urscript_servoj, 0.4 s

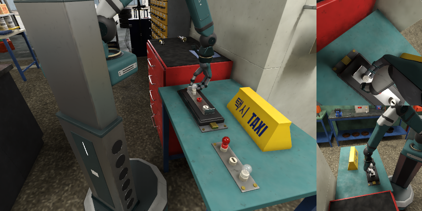R joints 46 43 111 26 2, 361 -286 88, -40 44 -80, 54 -60 -60, 24, tips 16 26 124, 21 64 124, 3 65 124. Torso joints 738. Base. Camera -419 -533 499, 71 44 -56, 51 -86 -3
servoj([0.8007, 0.7467, 1.9404, 0.4503, 0.0367])
rq_move(192)
set_thumb([0.016, 0.026, 0.124])
set_index([0.021, 0.064, 0.124])
set_middle([0.003, 0.065, 0.124])
set_torso([0.738])
set_base([0.000, 0.000, 0.0000])

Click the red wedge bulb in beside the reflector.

servoj([0.8201, 0.6972, 1.9419, 0.5038, 0.0223])
rq_move(133)
set_thumb([0.015, 0.016, 0.124])
set_index([0.021, 0.076, 0.126])
set_middle([0.004, 0.077, 0.125])
set_base([0.000, 0.000, 0.0003])
